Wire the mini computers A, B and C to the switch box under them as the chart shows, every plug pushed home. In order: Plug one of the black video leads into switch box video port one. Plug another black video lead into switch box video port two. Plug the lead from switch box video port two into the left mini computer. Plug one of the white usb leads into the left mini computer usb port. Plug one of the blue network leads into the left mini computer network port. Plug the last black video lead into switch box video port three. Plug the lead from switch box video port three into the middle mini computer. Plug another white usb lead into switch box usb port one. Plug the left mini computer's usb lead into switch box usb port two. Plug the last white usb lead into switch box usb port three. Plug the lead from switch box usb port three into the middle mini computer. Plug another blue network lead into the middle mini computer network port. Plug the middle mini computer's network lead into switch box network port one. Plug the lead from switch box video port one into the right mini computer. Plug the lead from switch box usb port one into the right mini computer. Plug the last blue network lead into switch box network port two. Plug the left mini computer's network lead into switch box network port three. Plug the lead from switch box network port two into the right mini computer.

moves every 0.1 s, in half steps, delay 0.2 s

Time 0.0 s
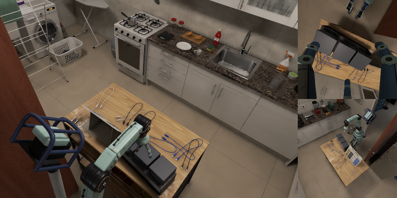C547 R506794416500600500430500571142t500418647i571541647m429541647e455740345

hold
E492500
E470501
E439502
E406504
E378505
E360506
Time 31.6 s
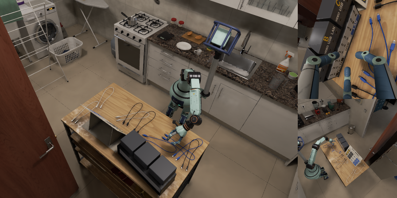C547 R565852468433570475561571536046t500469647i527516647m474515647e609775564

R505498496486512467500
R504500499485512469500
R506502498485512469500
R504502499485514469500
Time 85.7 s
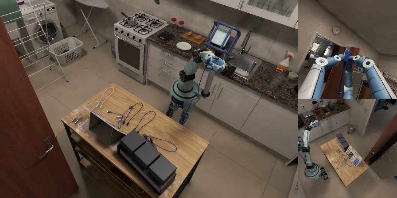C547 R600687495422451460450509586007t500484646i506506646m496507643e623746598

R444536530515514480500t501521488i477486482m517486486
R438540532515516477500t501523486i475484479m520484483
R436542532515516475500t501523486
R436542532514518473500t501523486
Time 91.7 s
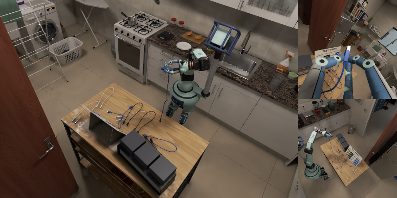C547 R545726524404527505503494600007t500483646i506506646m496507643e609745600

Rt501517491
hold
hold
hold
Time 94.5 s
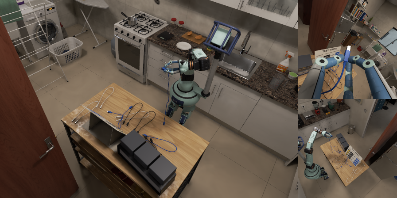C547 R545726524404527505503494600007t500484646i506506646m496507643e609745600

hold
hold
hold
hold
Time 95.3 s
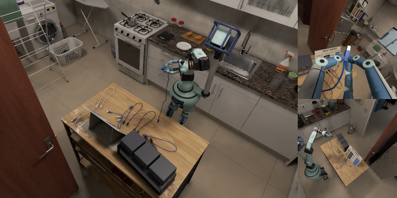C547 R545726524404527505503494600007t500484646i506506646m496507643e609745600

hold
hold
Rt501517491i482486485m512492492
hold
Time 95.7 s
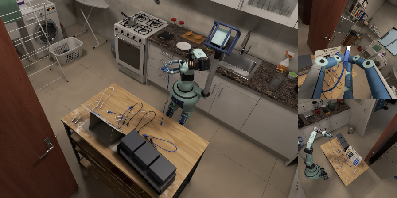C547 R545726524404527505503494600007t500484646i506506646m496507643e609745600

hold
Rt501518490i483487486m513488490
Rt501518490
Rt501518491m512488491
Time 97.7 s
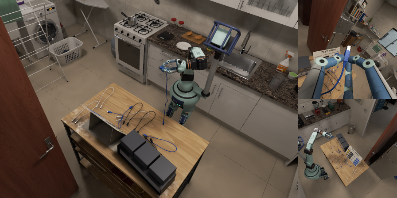C547 R540726527403525504502494600007t500483646i506506646m496507643e608744603

R454500530501498504500t501518490m512490491
R442500537499496506500t501518490i483486486
R429500545499496508500t501519490i481486485m513489490
R421500552499496508500t501521488i479484482m516487488
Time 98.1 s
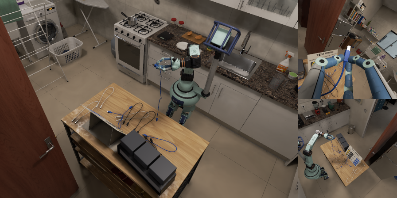C547 R530726533402521503501494600007t500483646i506506646m496507643e607741611

R419502553499496508500t501523486i476483479m518486485
R419502553500496510500t501525485i475482478m519485484
R419502553500496510500t501524485
R419504553500496510500t501524486
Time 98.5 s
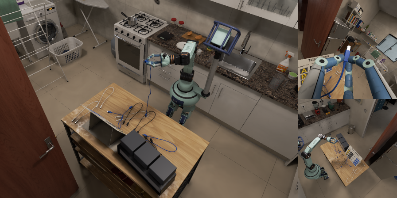C547 R512726544401515500499495600006t500484646i506506646m496507643e606739621

R418506551500496510500t501524486
R417506553499496508500t501524486
R418506551499496508500t501524486
R418508551500496510500t501524486
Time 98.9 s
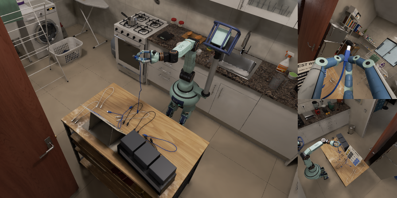C547 R494727555400507497497494600006t500484646i506506646m496507643e607738627

R418508551500496510500t501524486m519486485
R417510553500496510500t501524486
R417512553500496510500t501524486
R418514551500496510500t501524486m519484483
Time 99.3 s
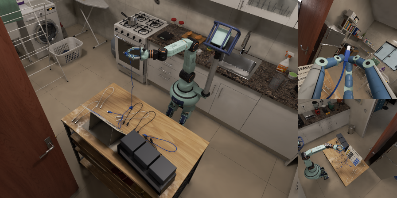C547 R476728567400501494494495600006t500484646i506506646m496507643e605738627

R418516551500496510500t501524486
R418518551500496510500t501524486
R419522553499498508500t501524486
R428532551498498507500t501524486
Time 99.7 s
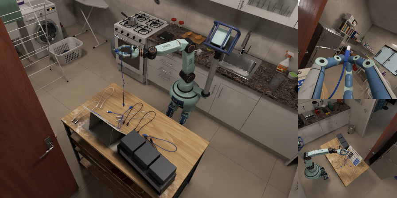C547 R458731578401493491491494599006t500484646i506506646m496507643e598739625

R435542550499498506500t501524486
R442546550499498506500t501523487i476483479m518485484
R445550550499498506500t501517491i482487486m511488491
R446552551499500506500t501517491m512488491
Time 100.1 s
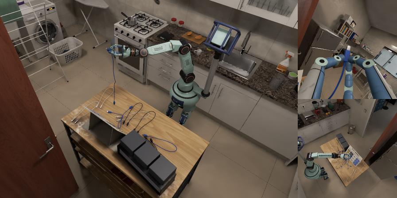C547 R443738589401488489490494599006t500484646i506506646m496507643e588742624

R455554552501500504500t501518491m511488491
R468562552t501518491
R481570549500500503500t501518491m512489491
R491578549t501518490
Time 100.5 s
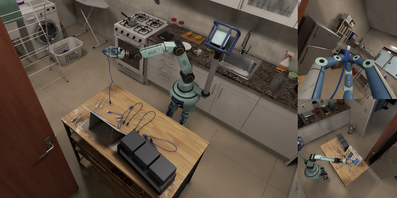C547 R432750600402485488489493599007t500483646i506506646m496507643e579746625

R496580549t501518490m512488490
R502582550t501518490
R508580548t501518490m512489491
R515580547500500497500t501518490
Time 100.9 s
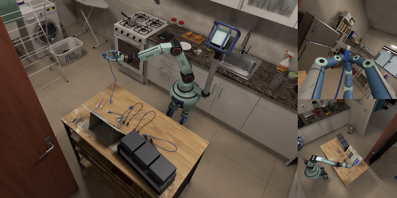C547 R430767611402484488488494599007t500483646i507506646m496507643e574748627

R522582546t501518490
R528580544502498496500t501520489i480485484m514487489
R532582539504498492500t501519490i481486485m513488490
R536580535504498489500t501521488i478485482m515486487
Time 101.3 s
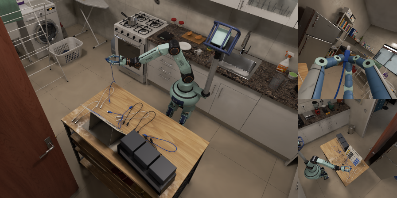C547 R435785621402485487488494599007t500483646i507506646m496507643e571749629

R540580530503496487500t501524486i476484479m518485485
R541582525503496485500t501525485i474483477m520484482
R542582520506496482500t501525486m520484483
R544580513508494478500t501524486
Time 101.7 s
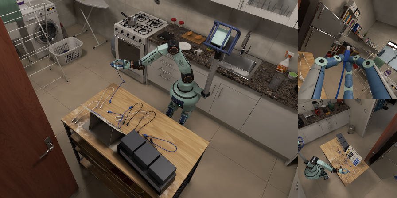C547 R443803628401494484485492598006t500483646i506506646m496507643e570749632

R545580507508492475500t501524486
R545580502507492474500t501524486
R545578495508492472500t501524486m519484483
R543580486509490470500t501524486
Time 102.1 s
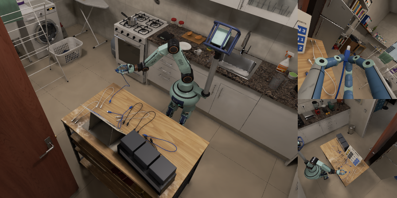C547 R453821631403511480479490597006t500483646i506506646m496507643e571749634

R540578480510490468500t501524486
R540578473510490468500t501524486
R536578465509490467500t501524486
R531578462509490467500t501524486
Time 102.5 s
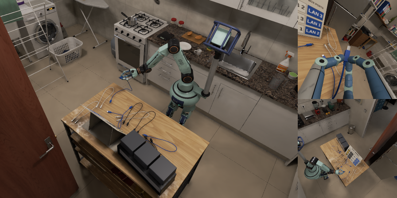C547 R462839627409533475470489595006t500483646i506506646m496507643e571748634

R524576457509492470500t501524486
R516574453508492472500t501524486
R511576450508490472500t501524486
R499572449508492475500t501524486
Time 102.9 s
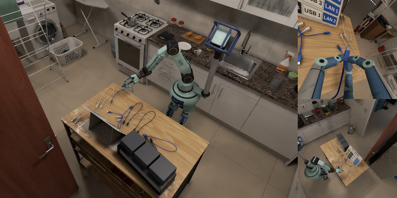C547 R469856618421555472461491592006t500483646i506506646m496507643e569750632

R494574448507494477500t501524486
R487572446505494481500t501524486
R486558455504496486500t501524486
R491530476t501524486
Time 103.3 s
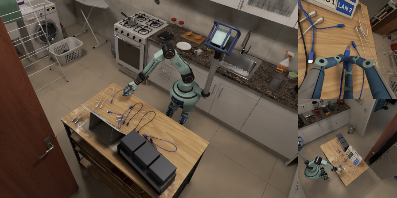C547 R469873607434569471454493589006t500483646i506506646m496507643e561756627

R498506494t501523486i476484479m518485484
Rt501518491i482488486m512488491
Rt501518491
R500502500t501518491
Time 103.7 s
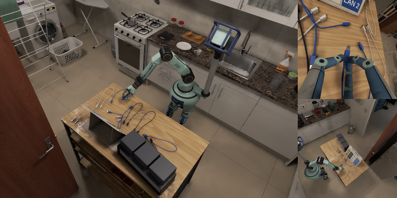C547 R468879602437573471453494588006t500483646i506506646m496507643e555761623

R492516484500498497500t501518491
R478534464502498493500t501518490
R473542457502498490500t501518490
R478540466504498492500t501519490i481487485m513488490
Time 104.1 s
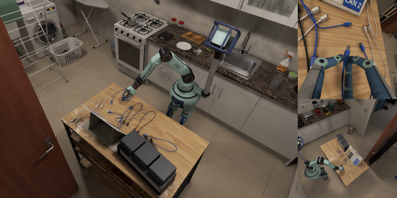C547 R467882600439574471452495588007t500483646i506506646m496507643e554762623

R480534475502498496500t501520489i480486484m514487488
R478530476500498497500t501518491i482488486m512488491
R475524476t501518491
R477518478t501518491
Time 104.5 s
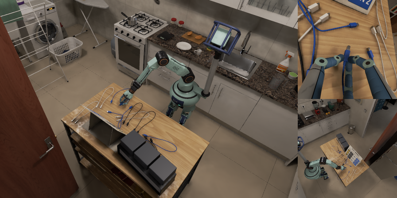C547 R462889593443577472450495587006t500483646i506506646m496507643e548770618

R485516484t501518490m512488490
R492516494t501518490
R499514498t501518490
R500508500t501518490
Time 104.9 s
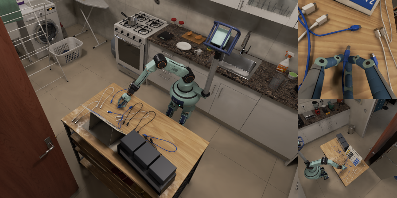C547 R458895588444578471450496587007t500483646i507506646m496507643e544776616

R501506502t501518491
Rt501518491
R500500500t501518491
Rt501518490
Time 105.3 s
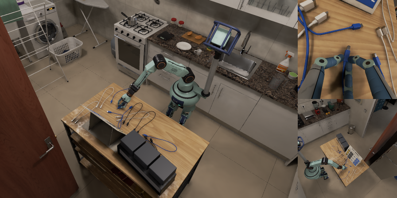C547 R458897588444578471450496587006t500483646i507506646m496507643e543777616

Rt501517492i483489488m511490492
Rt501508497i492495495m505495497
Rt500499500i501500500m499500500
Rt500498500i502501500m498501500
Rt500496499i503502499m496502500
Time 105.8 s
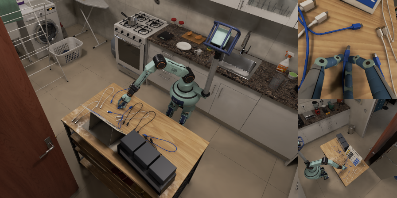C547 R457896588444578471450496587008t500482647i507506646m496507643e543777616

Rt500488499i514508500m486506502
Rt500485500i517509501m482507503
Rt500492500i514507501m484506503
Rt500499500m484505503
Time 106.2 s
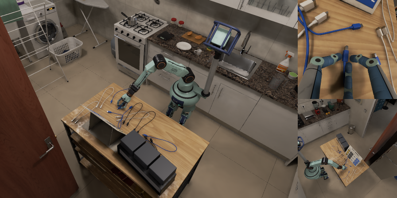C547 R457896588444578471450496587019t500476646i512509646m490510644e543777616

Ri503501500m483505504
Rm481506504
Ri501500500m479506505
Rm478506505
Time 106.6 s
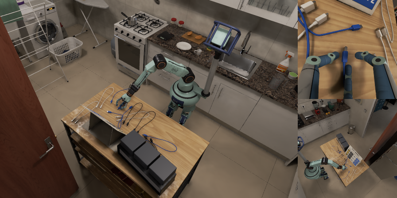C547 R457896588443577471450496586039t500469646i526516647m484513643e543777616

R500504503m476506505
R501502504m475507505
R501490504m474507505
R503476503m475507504
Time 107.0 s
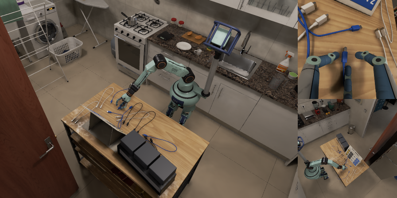C547 R457895588443577471450495586041t500469646i527516647m481513644e544777616

R501456502m479506503
R500438500m488504501
R498446501m507499500
R501476502m516496498
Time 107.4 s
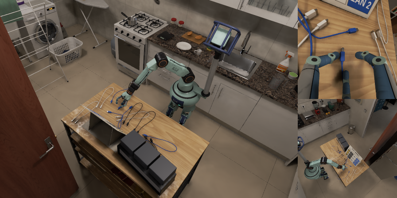C547 R457888588444578471450496586058t500469646i527516647m456520649e546773616

R500498500m516495498
Rm510496498
Rm505498499
R509496485
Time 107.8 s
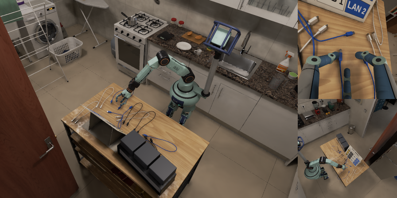C547 R458883589444578471450496586048t500469646i527516647m470517647e550769617

R522492467497496500500
R538492443496494498500
R550494425493494495500
R557496415491494495500
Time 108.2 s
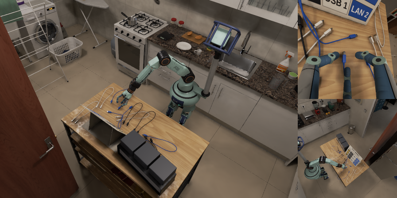C547 R461882584445577469448497586046t500469646i527516647m473515647e551768616

R557498412491492495500
R557500412491492495500
R557500415491494495500
R560502415489494496500
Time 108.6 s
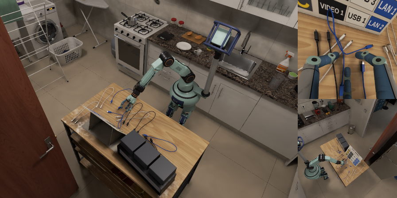C547 R473881565449577462444504583046t500469646i527516647m473515647e556765610

R558502413490494498500
R558502413492494496500
R558502413492494496500
R558502413490494498500
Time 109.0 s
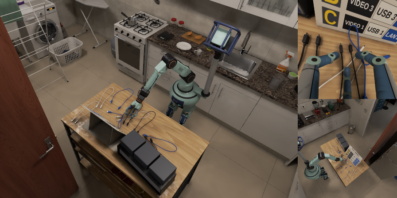C547 R486881546453576455441511580046t500469646i527516647m473515647e561764602

R557502415490494498500
R557502415490496498500
R558502413490496498500
R558500413492496499500
